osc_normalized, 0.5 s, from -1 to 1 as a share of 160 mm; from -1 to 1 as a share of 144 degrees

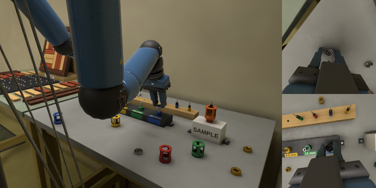R 465 -115 932, 34 2 -94, 7 -100 0, 27. L 611 311 866, 0 0 -100, 61 -79 0, 45. Base. Camera -171 -516 1203, 75 59 -30, 61 -79 0

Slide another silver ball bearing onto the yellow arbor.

[0.000, 0.000, -0.010, 0.000, 0.000, -0.028, 0.99, 0.004, 0.000, -0.007, 0.000, 0.000, 0.000, 0.90, 0.000, 0.000, 0.000]
